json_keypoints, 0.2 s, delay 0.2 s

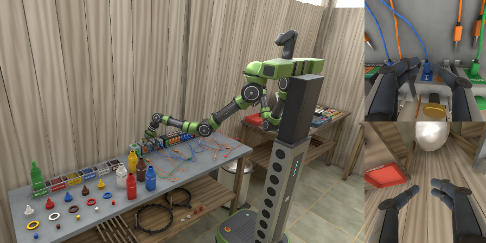R 483 -459 271, 43 -11 -90, 19 98 -3, 23, tips 0 -21 146, 12 19 147, -12 19 147. L 618 566 71, 7 -15 -99, 16 98 -14, 22, tips 0 20 146, 12 -19 147, -12 -19 146. Base. Camera -673 1376 902, 71 -60 -38, -63 -78 5
{"right": {"points": [432.3, -446.2, 378.4, 479.2, -480.3, 271.1, 487.5, -438.5, 270.0], "thumb": [0.0, -20.6, 145.7], "index": [11.5, 19.2, 146.6], "middle": [-11.5, 19.2, 146.6]}, "left": {"points": [610.0, 584.0, 189.6, 621.7, 587.0, 68.3, 614.9, 545.5, 74.1], "thumb": [0.0, 20.2, 145.6], "index": [11.5, -19.3, 146.6], "middle": [-11.5, -19.4, 146.4]}, "base": [0.0, 0.0, 0.000]}

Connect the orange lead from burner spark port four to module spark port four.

{"right": {"points": [431.8, -446.7, 378.3, 478.7, -480.7, 271.1, 487.1, -438.6, 270.0], "thumb": [0.0, -20.6, 145.6], "index": [11.5, 19.8, 146.8], "middle": [-11.5, 19.4, 147.0]}, "left": {"points": [566.1, 494.7, 205.2, 578.5, 496.0, 84.0, 560.8, 457.8, 89.2], "thumb": [0.0, 20.8, 145.3], "index": [11.5, -20.0, 146.8], "middle": [-11.5, -20.1, 146.4]}, "base": [0.2, 0.0, 0.000]}
